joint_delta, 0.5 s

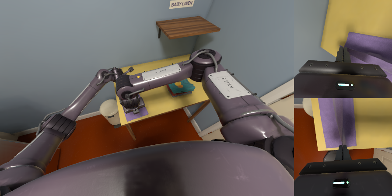R joints 85 10 -101 104 -84 -23 173, 419 5 116, 28 -5 -96, 18 -98 11, 2. L joints 48 18 -50 72 -38 -52 12, 696 60 116, 63 -10 -77, -76 -31 -57, 2. Torso joints 773. Base. Camera 126 -12 671, 54 -10 -83, -18 -98 0

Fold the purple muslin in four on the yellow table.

R553553464553557533493498 L516465505479493485505499 B500500500
